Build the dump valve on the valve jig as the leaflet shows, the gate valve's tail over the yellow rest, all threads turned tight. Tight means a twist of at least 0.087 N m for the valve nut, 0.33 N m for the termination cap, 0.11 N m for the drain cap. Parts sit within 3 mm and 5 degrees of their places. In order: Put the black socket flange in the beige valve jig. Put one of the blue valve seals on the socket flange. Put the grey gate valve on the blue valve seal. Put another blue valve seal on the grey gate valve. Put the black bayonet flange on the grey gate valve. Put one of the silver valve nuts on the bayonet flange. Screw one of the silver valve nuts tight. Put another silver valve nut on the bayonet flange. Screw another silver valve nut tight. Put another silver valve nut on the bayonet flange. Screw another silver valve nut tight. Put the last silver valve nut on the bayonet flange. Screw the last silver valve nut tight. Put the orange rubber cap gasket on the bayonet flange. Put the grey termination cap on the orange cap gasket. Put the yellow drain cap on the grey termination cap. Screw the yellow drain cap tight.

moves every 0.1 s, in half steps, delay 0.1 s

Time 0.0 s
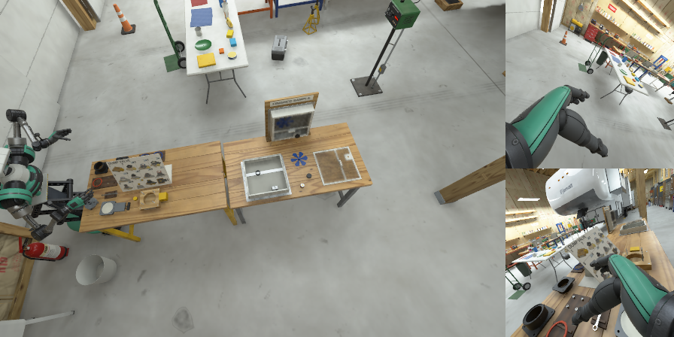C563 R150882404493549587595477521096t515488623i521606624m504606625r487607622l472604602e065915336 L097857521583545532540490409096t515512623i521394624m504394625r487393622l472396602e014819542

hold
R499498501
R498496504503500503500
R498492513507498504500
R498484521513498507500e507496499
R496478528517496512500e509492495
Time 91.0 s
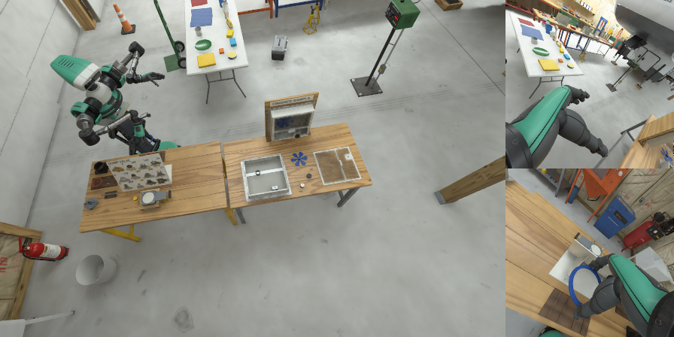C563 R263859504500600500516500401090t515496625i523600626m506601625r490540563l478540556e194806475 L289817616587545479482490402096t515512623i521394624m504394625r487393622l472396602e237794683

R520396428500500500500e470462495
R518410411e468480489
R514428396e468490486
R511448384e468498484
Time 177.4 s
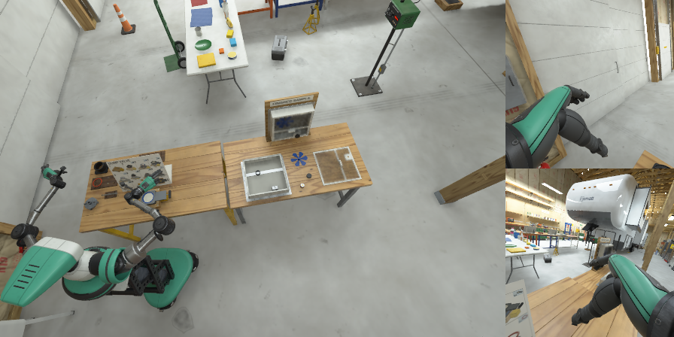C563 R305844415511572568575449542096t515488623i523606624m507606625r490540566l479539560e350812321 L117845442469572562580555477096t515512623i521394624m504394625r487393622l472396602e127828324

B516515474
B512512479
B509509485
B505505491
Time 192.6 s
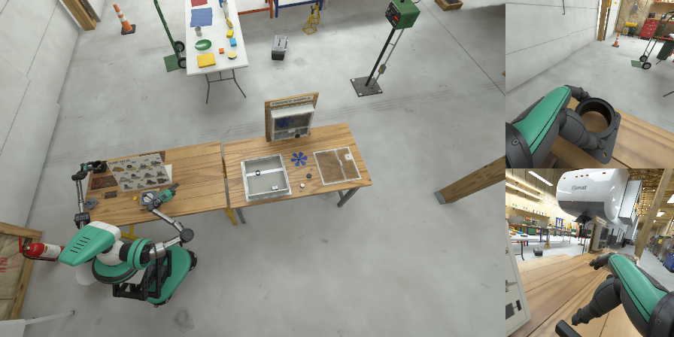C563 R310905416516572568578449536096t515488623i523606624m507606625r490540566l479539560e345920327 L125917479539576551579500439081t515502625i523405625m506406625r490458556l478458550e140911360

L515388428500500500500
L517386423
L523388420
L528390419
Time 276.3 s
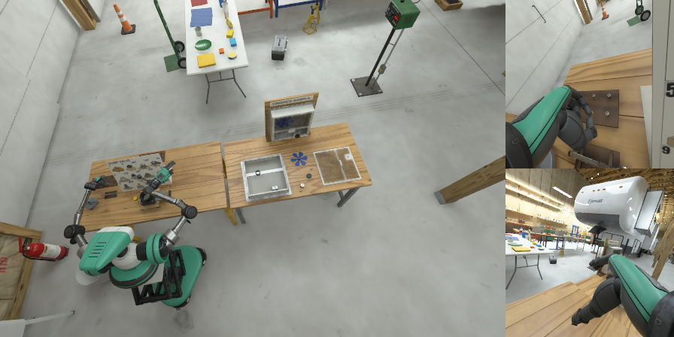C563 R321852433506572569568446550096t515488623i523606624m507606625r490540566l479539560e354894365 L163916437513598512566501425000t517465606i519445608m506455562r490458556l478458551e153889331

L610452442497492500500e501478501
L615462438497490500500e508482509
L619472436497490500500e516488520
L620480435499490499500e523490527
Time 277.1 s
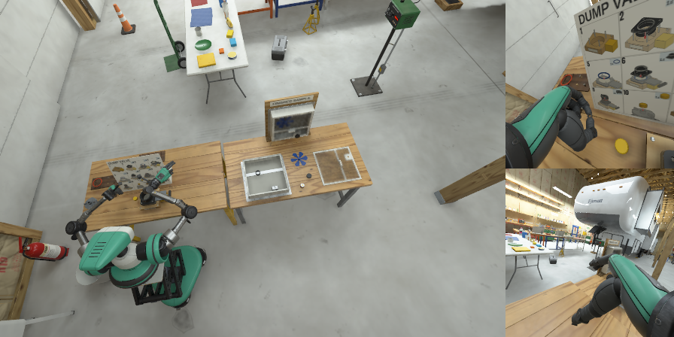C563 R321852433506572569568446550096t515488623i523606624m507606625r490540566l479539560e354894365 L214904410511598515577501436000t517465606i519445608m506455562r490458556l478458551e161881339

L618520435497492500500e556430533
L613528439497492500500e564426530
L600534446497492500500e567428524
L583536454500494500500e565440519
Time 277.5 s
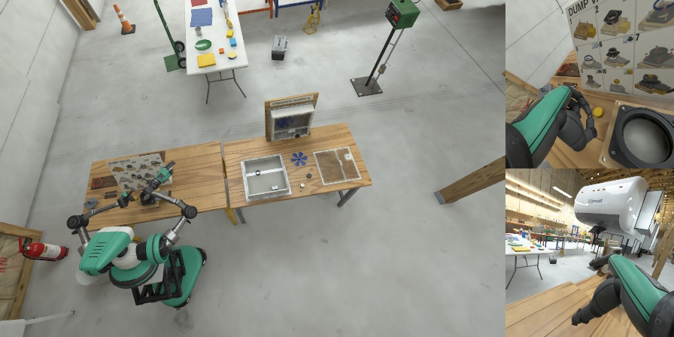C563 R321852433506572569568446550096t515488623i523606624m507606625r490540566l479539560e354894365 L235909399510598515580501440000t517465606i519445608m506455562r490458556l478458551e170870344

L556530469500496500500t502494497r500499500e549454511
L534522481499498499500e534470504
L514512492e516480499
Le501494499
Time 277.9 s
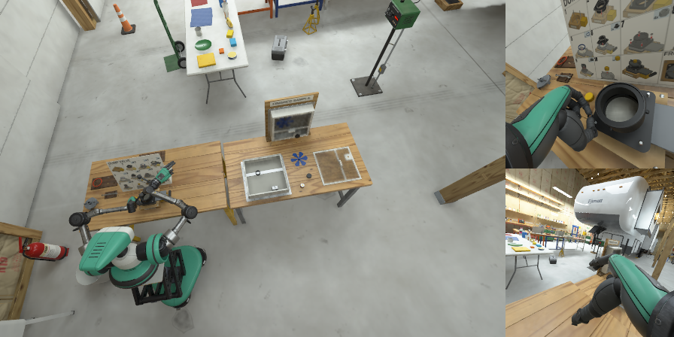C563 R321852432506572569568446550096t515488623i523606624m507606625r490540566l479539560e355894364 L246915393510598515582501442000t518465606i519445608m506455562r490457556l478458551e181860346

L500498500
hold
hold
hold
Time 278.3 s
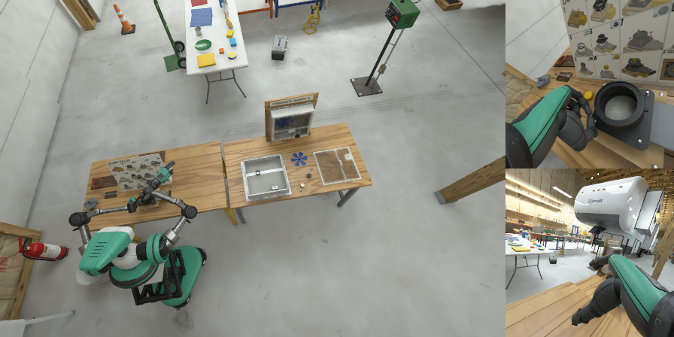C563 R321852432506572569568446550096t515488623i523606624m507606625r490540566l479539560e354894365 L246915393510598514581500442000t518465606i519445608m506455562r490457556l478458551e181859346

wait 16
Lt501495498i501506496
hold
hold
hold
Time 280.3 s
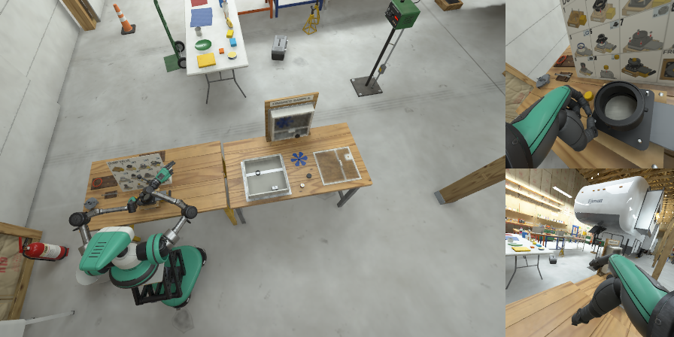C563 R321852433506572569568446550096t515488623i523606624m507606625r490540566l479539560e354894365 L246915393510598514581500442000t518465606i519445608m506455562r490457556l478458551e181859346

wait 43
Lt500495498
hold
L499502499
L499504499
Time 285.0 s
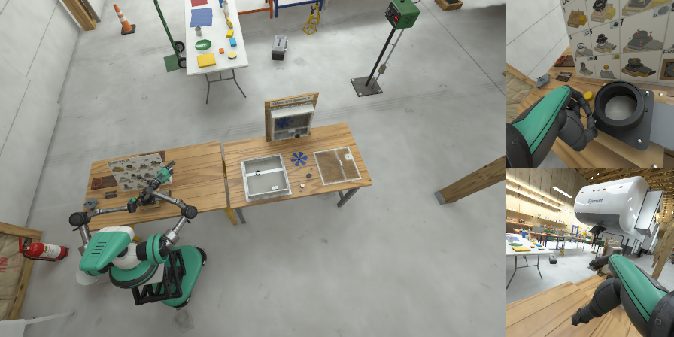C563 R321852433506572569568446550096t515488623i523606624m507606625r490540566l479539560e354894365 L246915393510598514581500442000t518465606i519445608m506455562r490457556l478458551e181859346

L500506497
L500508497
L500512497499502501500
L500512497
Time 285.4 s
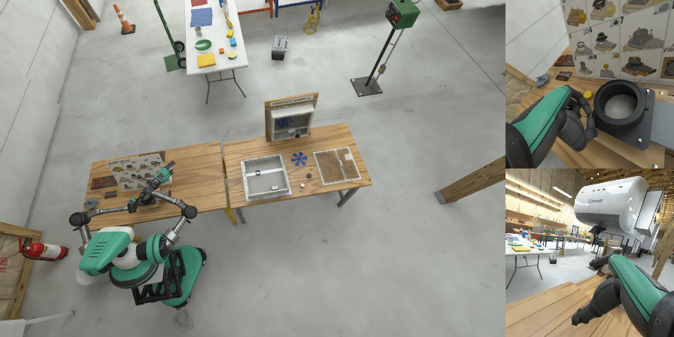C563 R321852433506572569568446550096t515488623i523606624m507606625r490540566l479539560e354894365 L246917393510598514581500442000t518465606i519445608m506455562r490457556l478458551e181860347

L500510497
L499508499
L500508500
L500508500
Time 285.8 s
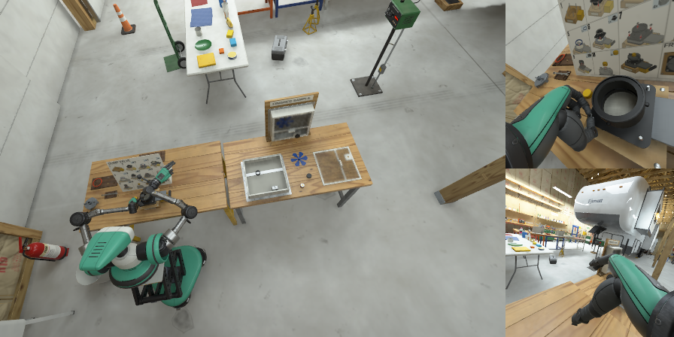C563 R321852433506572569568446550096t515488623i523606624m507606625r490540566l479539560e354894365 L246919392510599514581500441000t518465606i519445608m506455562r490457556l478458551e181861347

L500508500
L500506500
L500506500
L500506500
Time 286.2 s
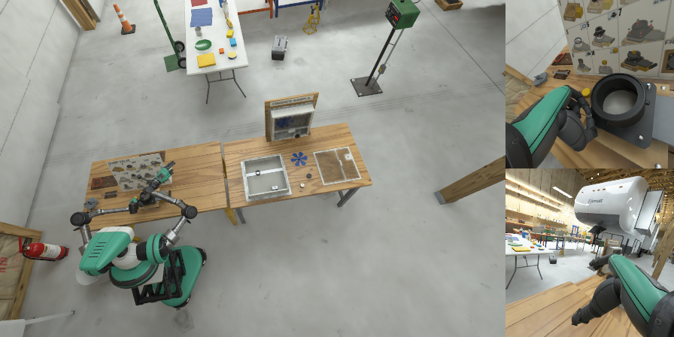C563 R321852432506572569568446550096t515488623i523606624m507606625r490540566l479539560e354894365 L246920392510599514581500441000t518465606i519445608m506455562r490457556l478458551e181861347

L500506500
L500500500
hold
hold
hold
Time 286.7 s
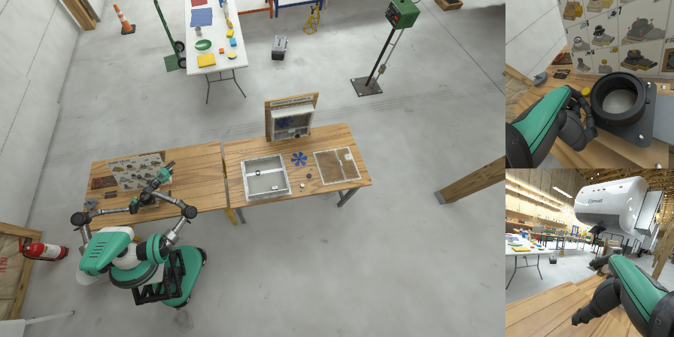C563 R321852432506572569568446550096t515488623i523606624m507606625r490540566l479539560e354894365 L246921392510599514581500441000t517465606i519445608m506455562r490457556l478458551e181862347

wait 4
L501498501t500496498i500504498
Lt500499500i500501500
Lt500501500i500499500
L500498500t500502500i500499500
Lt500502499i500498499
Lt501503499i500498499
Lt501503500
Lt501501500i500498500m500500501r500500501l500500501
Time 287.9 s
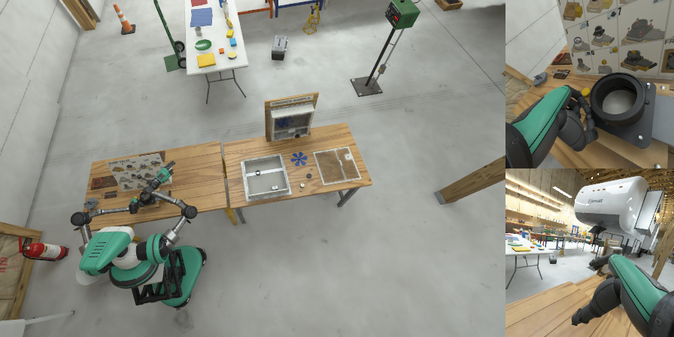C563 R321852433506572569568446550096t515488623i523606624m507606625r490540566l479539560e354894365 L246921392510599514581500441005t518469605i519442607m506455562r490457556l478458551e181862347

Lt500499501i500497501m500501505r500502503l500502504
Lt500497500m500502507l500501503
Li499498500m500501508r500502506l501502505
Lt500499500m500500506r500501505l501500503
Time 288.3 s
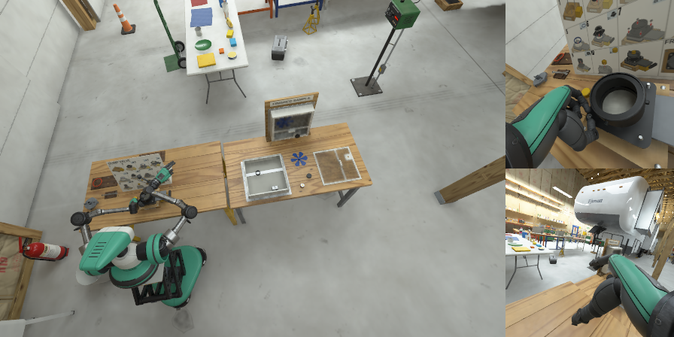C563 R321852433506572569568446550096t515488623i523606624m507606625r490540566l479539560e354894365 L246921392510599514581500441005t518468606i519439608m506457568r490459559l478460554e181862347

L506498497m500500505r500500504l500500503
L514494495503500503500m500500502r500500502l500500502e517488503
L520494498504500504500m500500502r500500502e527478502
L515496505504500504500e524474499
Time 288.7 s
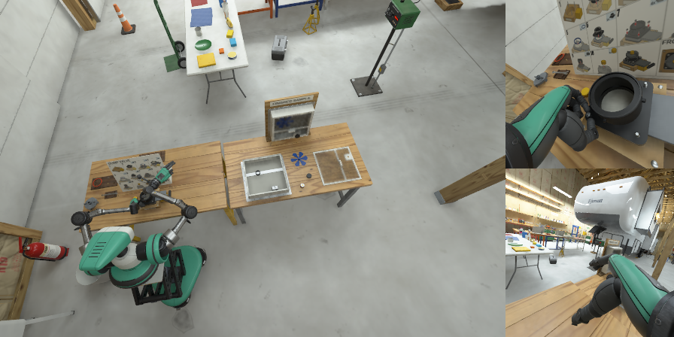C563 R321852433506572569568446550096t515488623i523606624m507606625r490540566l479539560e354894365 L248920392509599515581502441005t518467606i518438608m506457573r490459564l478460558e183861348

L505500509r500500502l501500501e513486499
L495500513r500500501e494496497
L486500514e489502497
L481498512e486498494
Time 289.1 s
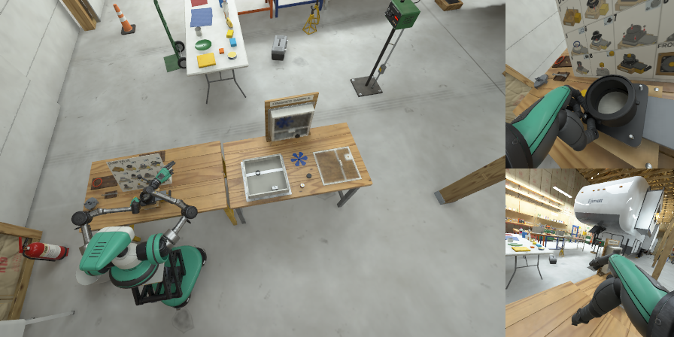C563 R321852433506572569568446550096t515488623i523606624m507606625r490540566l479539560e354894365 L248920395507598516581503441005t518467606i518438608m506457574r490460566l479460559e185858347

L483498505l500501501
L489498497
L490500490
L490500487
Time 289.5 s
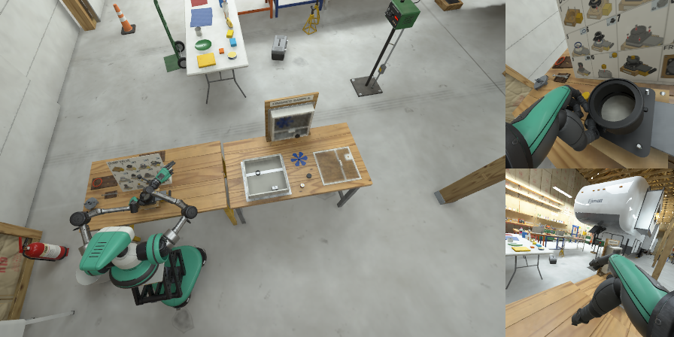C563 R322852433506572569568447550096t515488623i523606624m507606625r490540566l479539560e354894365 L246920395507598516581503441005t519468606i518438608m506457574r490460566l479461560e183857347

L489502486t497499500
L488502484
L485502481t493498499
L485502478t493498499
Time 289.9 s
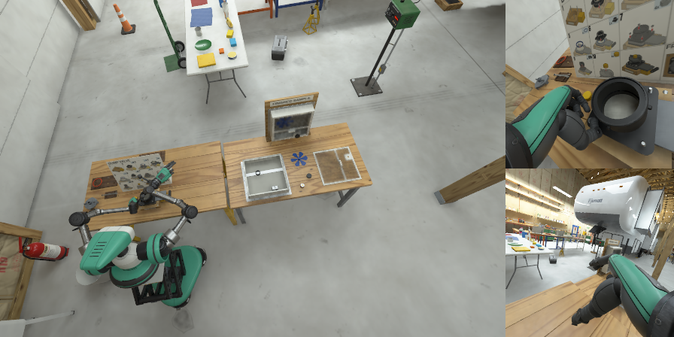C563 R322852433506572569568447550096t515488623i523606624m507606625r490540566l479539560e354894365 L245920394508598516581504441006t525469607i518438608m506457574r490460566l479461560e182857346

L489502477t489497498
L496502482t491495497
L512500486t498498499
L520500489t502500500
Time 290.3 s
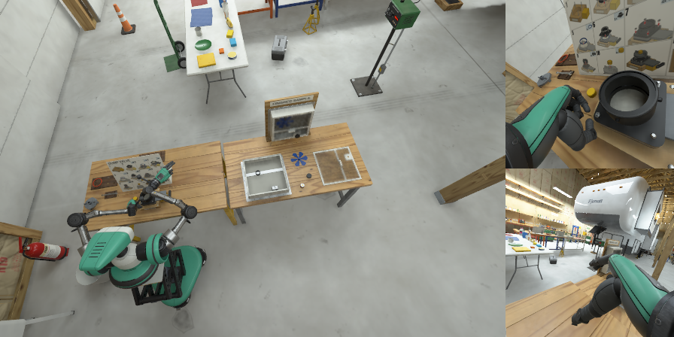C563 R321852432506572569568446550096t515488623i523606624m507606625r490540566l479539560e354894365 L243920389507598516581503442003t514466606i518438608m506457574r490460566l479461560e180857345

L519500493
L513500502
L510500507
L507500510
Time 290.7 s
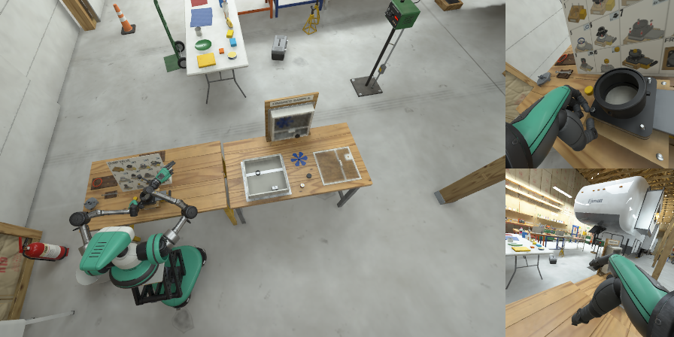C563 R321852432506572569568446550096t515488623i523606624m507606625r490540566l479539560e354894365 L247920389507598516581504442004t517467606i518438608m506457574r490460566l479461560e184857347

L508498514
L512500516i500501500
L514500514t501501501
L511500512i501503499
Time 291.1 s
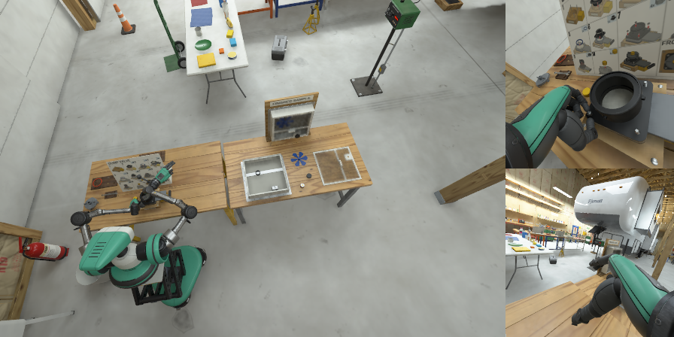C563 R321852433506572569568446550096t515488623i523606624m507606625r490540566l479539560e354894365 L248920392507598516581503442005t517467606i518436608m506457574r490460566l479461560e185858347

L505500511i501504499
L495500513
L486500514
L481500512i500499500
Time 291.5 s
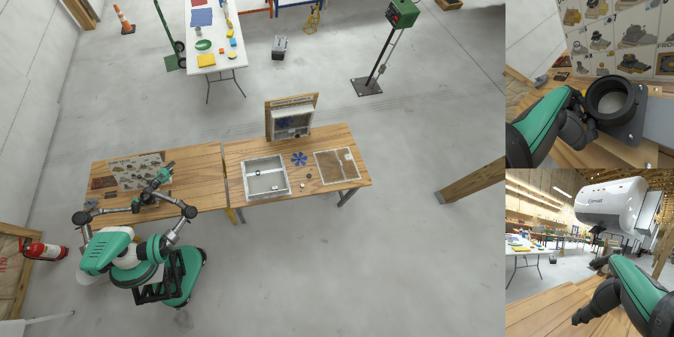C563 R322852432506572569568446550096t515488623i523606624m507606625r490540566l479539560e354894365 L248920394507598516581503441004t518468607i519440607m506457574r490460566l479461560e185858348

L481500507
L487498498
L490498490e490492493
L490500487t498498499
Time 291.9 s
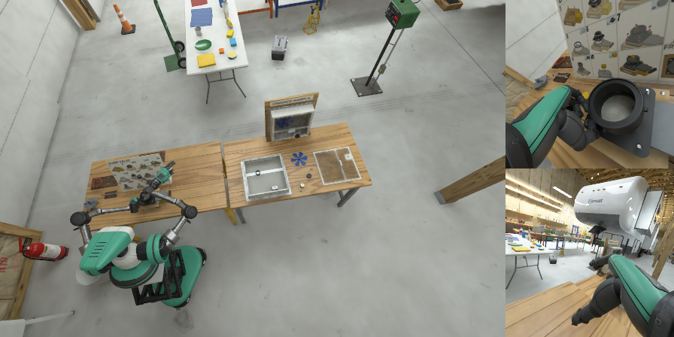C563 R322852433506572569568447550096t515488623i523606624m507606625r490540566l479539560e354894365 L246920395507598516581503441006t520469607i519439608m506457574r490460566l479461560e183858347

L489500486
L488502484t496497498
L485502484t495496498
L485500487
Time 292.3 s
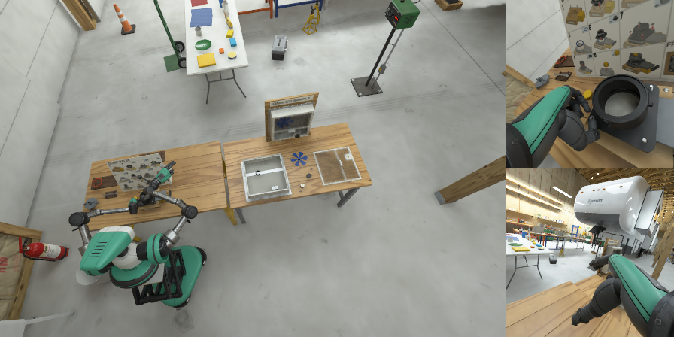C563 R322852432506572569568447550096t515488623i523606624m507606625r490540566l479539560e354894365 L245920392507598516581504441007t519470607i519439608m506457574r490460566l479461560e182857346

L492500488t498496497
L507500487t500499499
L516500485t501501500
L519498485t502501501
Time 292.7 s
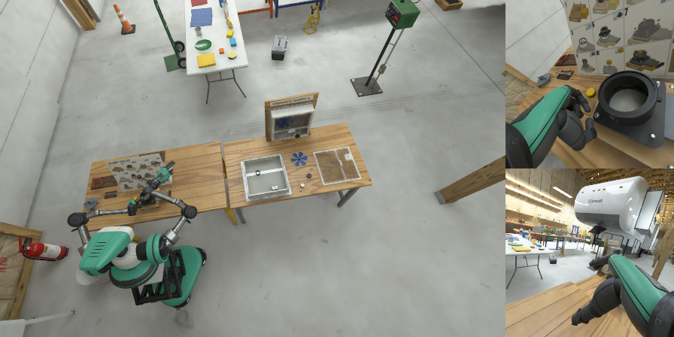C563 R321852433506572569568446550096t515488623i523606624m507606625r490540566l479539560e354894365 L244920389507598516581503441003t516466605i519439608m506457574r490460566l479461560e181857345

L517498492
L511500503
L508502509
L508500512
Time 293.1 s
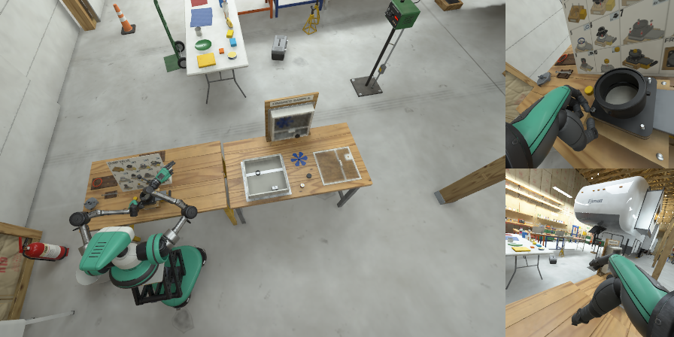C563 R321852432506572569568446550096t515488623i523606624m507606625r490540566l479539560e354894365 L247920389507598516581504442004t518467606i518439607m506457574r490460566l479461560e183857347

L510500516
L512500519i500501501
L515502516
L512500513
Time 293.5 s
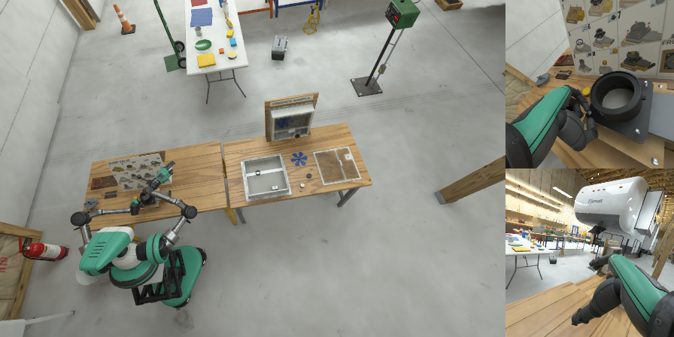C563 R321852433506572569568446550096t515488623i523606624m507606625r490540566l479539560e354894365 L248920392507598516581503442005t518467606i518437609m506457574r490460566l479461560e185858348

L505500511i500503499
L493498513i500503499
L484500512i500501499
L481500512e489496494
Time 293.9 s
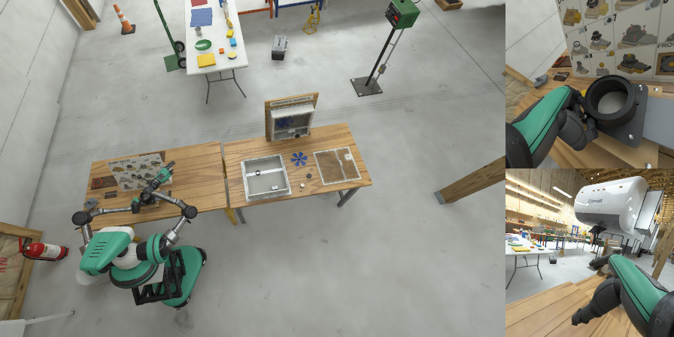C563 R322852432506572569568446550096t515488623i523606624m507606625r490540566l479539560e354894365 L248920394507598516581503441003t518467606i518439608m506457574r490460566l479461560e186858348

L484500507i500499500e489496494
L489498497t500501500e489496494
L490500490e486498494
L490500487t498500500
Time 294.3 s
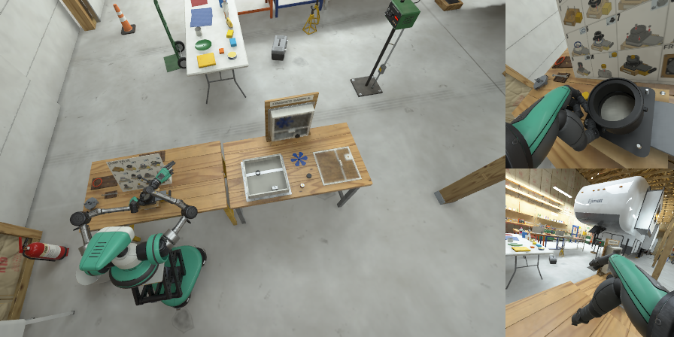C563 R322852433506572569568446550096t515488623i523606624m507606625r490540566l479539560e354894365 L246920395507598516581503441005t519468606i518439608m506457574r490460566l479461560e183858347

L490502487
Lt495499500
hold
L495502491t493499500
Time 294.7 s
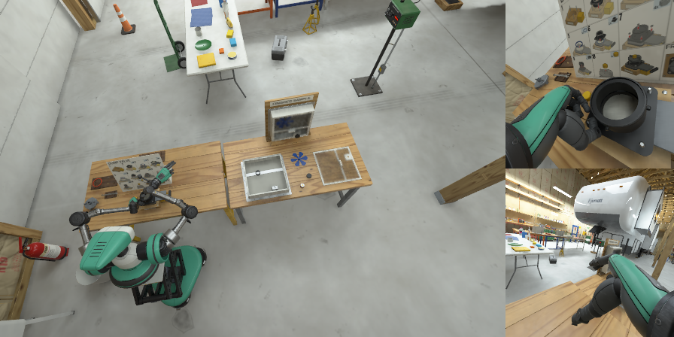C563 R322852433506572569568447550096t515488623i523606624m507606625r490540566l479539560e354894365 L245920394508598516581503441005t522468607i518439608m506457574r490460566l479461560e182857346

Lt492499500
Lt491499500
Lt490499499
L490502490t489499499
L486504486t488499499
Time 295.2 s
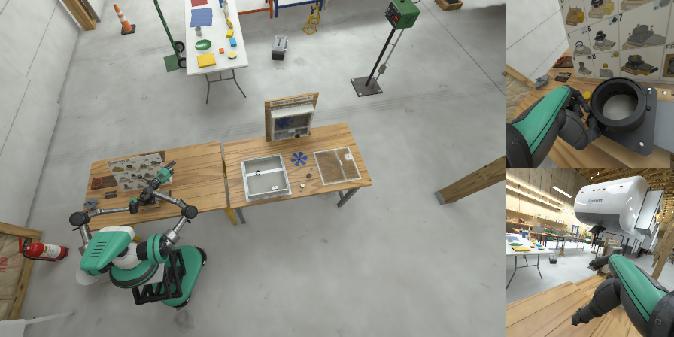C563 R322852433506572569568447550096t515488623i523606624m507606625r490540566l479539560e354894365 L245920394508598516581503442005t522468607i518439608m506457574r490460566l479461560e182857346

L484504480t487498498
L482504476
L487504471
L495504469t485497497
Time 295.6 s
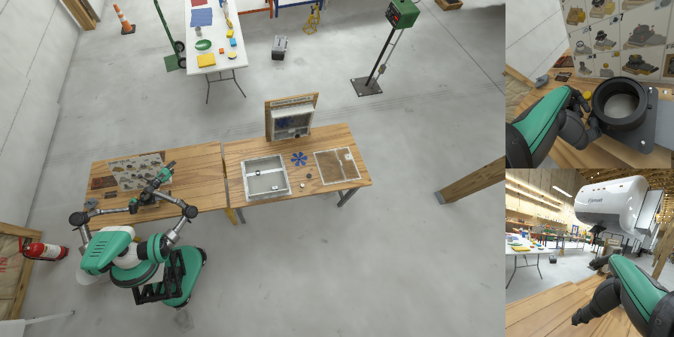C563 R322852433506572569569447550096t515488623i523606624m507606625r490540566l479539560e354894365 L245920393508598517581503442007t523470608i518439608m506457574r490460566l479461560e181857346

L505500479
L517500486t505500500
L518500496t508501501
L514500506
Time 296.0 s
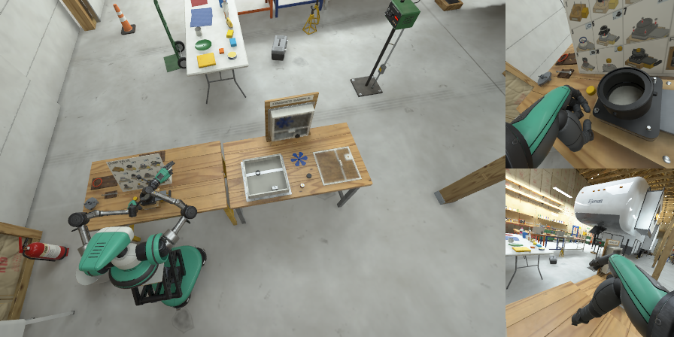C563 R321852432506572569568446550096t515488623i523606624m507606625r490540566l479539560e354894365 L246920388507598516581503441003t512466605i518439608m506457574r490460566l479461560e182857346

L508500512
L505500511
L511500514
L515500516
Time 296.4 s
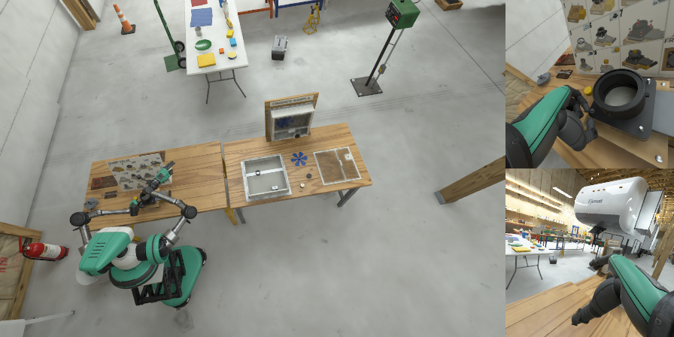C563 R321851432506572569568446550096t515488623i523606624m507606625r490540566l479539560e354894365 L247920390507598516581503442005t517467606i518437609m506457574r490460566l479461560e184858347

L514500514i500502499
L510500513i500504499
L500500511
L490500512
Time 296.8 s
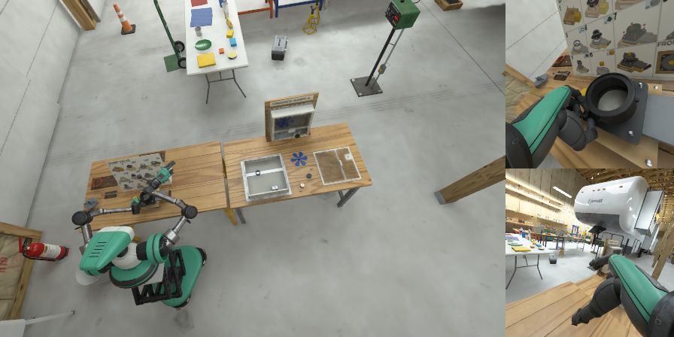C563 R322852433506572569568446550096t515488623i523606624m507606625r490540566l479539560e354894365 L249920393507598516581503441004t517467606i518438608m506457574r490460566l479461560e186858348

L484500512i500500499e490498496
L483500511i500499500e489496494
L484498504e487494493
L489498494
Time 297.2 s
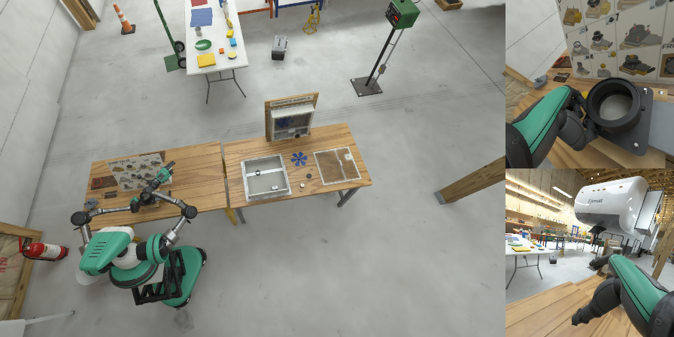C563 R321852433506572569568446550096t515488623i523606624m507606625r490540566l479539560e354894365 L246920395507598516581503441004t518467606i518439607m506457574r490460566l479461560e184858347

L490500490
L490500487
L488500484
L486502483t495499499
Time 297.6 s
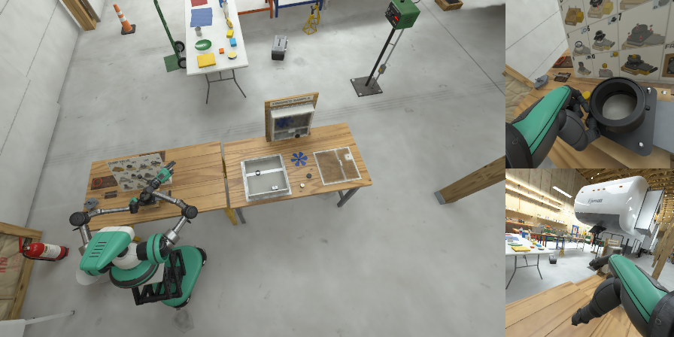C563 R322852433506572569568447550096t515488623i523606624m507606625r490540566l479539560e354894365 L245920394508598516581503441006t523469607i518439608m506457574r490460566l479461560e182857346

L485502481
L485500481t493497498
L492500486t495496498
L507500487t499498499
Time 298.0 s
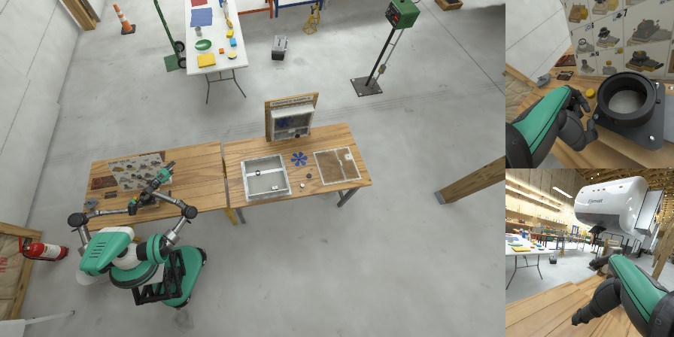C563 R321852432506572569568446550096t515488623i523606624m507606625r490540566l479539560e354894365 L243920391507598516581504442004t516467606i518439608m506457574r490460566l479461560e180857345

L517500486t501500500
L520500486
L514500495t502501501
L510500504
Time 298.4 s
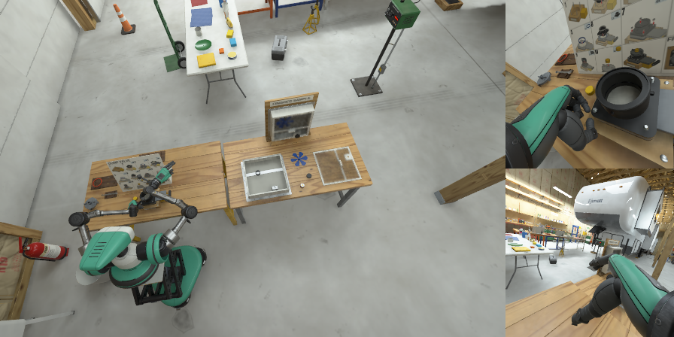C563 R322852433506572569568446550096t515488623i523606624m507606625r490540566l479539560e354894365 L246920388507598516581504441004t517467606i518439608m506457574r490460566l479461560e182857346

L508500512
L508500512
L510498513
L512498513i500502499
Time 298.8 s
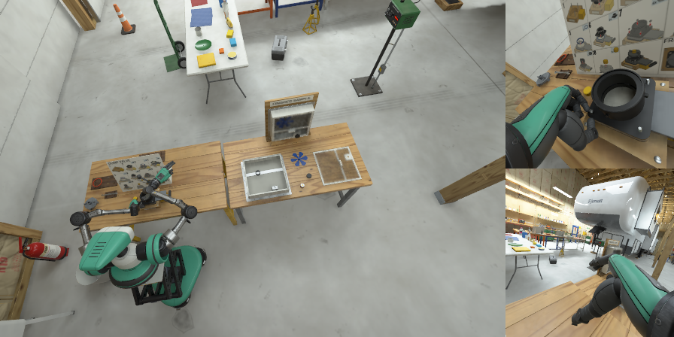C563 R321852432506572569568446550096t515488623i523606624m507606625r490540566l479539560e354894365 L247921390507598516581503442005t518467607i518437609m506457574r490460566l479461560e184858347

L512500513i501503499
L511502512
L503500511i501505499
L490498512i500503499
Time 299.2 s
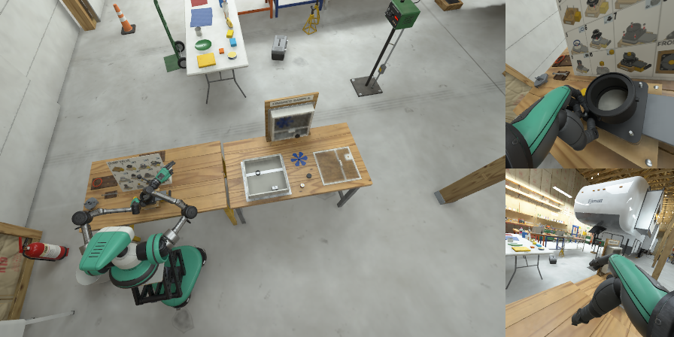C563 R322852433506572569568446550096t515488623i523606624m507606625r490540566l479539560e354894365 L249921393507598516581503441004t518467607i518439608m506457574r490460566l479461560e186858348

L481498512i499500500
L480500511
L484500504
L490500496i500499500
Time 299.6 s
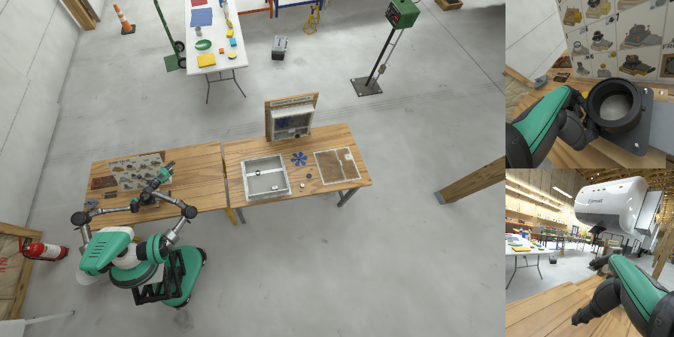C563 R321852433506572569568446550096t515488623i523606624m507606625r490540566l479539560e354894365 L246920395507598516581503441004t518468607i518440608m506457574r490460566l479461560e184859347

L492500488t499499499e492494494
L489500486e490492493
L486500486t497498499
L486502486t495498499
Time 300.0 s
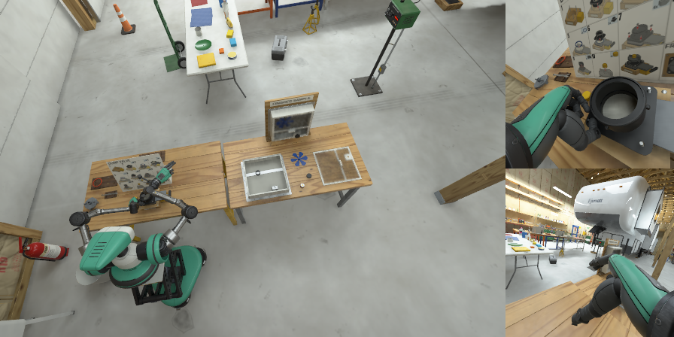C563 R322852433506572569568447550096t515488623i523606624m507606625r490540566l479539560e355894365 L245920394508598516581504441006t523469607i518439608m506457574r490460566l479461560e182857346

L485502484
L485502481t493496498
L490502484t493495497
L506500486t497496498
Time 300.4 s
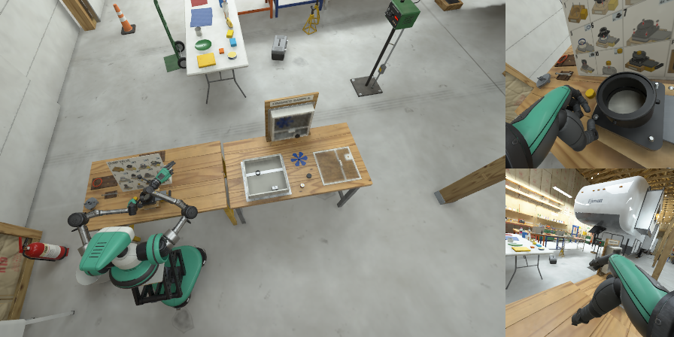C563 R321852432506572569568446550096t515488623i523606624m507606625r490540566l479539560e354894365 L243920391507598516581504442005t517467606i518439608m506457574r490460566l479461560e180857345

L517500486t501500500
L522498488
L517500495t503502501
L510500504
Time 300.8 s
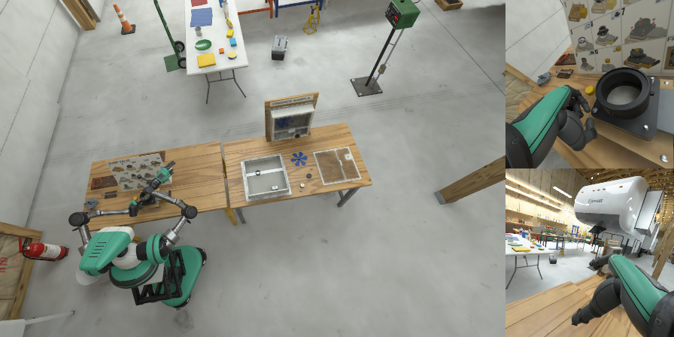C563 R322852433506572569568446550096t515488623i523606624m507606625r490540566l479539560e354894365 L246920388507598516581504441004t517467606i518439608m506457574r490460566l479461560e183857346

L507500510
L507500513
L508498512
hold
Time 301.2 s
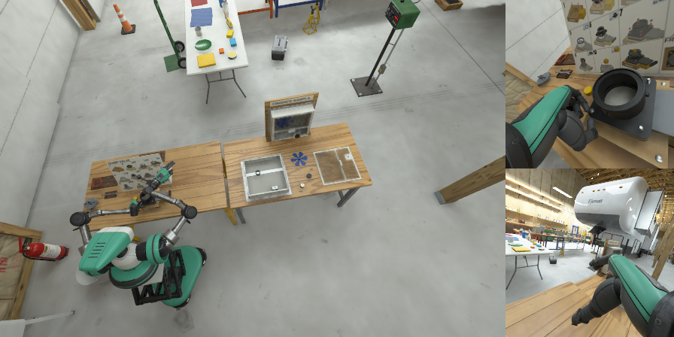C563 R321851432506572569568446550096t515488623i523606624m507606625r490540566l479539560e354894365 L247920390507598516581503442005t517467606i518437608m506457574r490460566l479461560e184858347

Li500502499
L503500500i500503499
hold
Li501504499
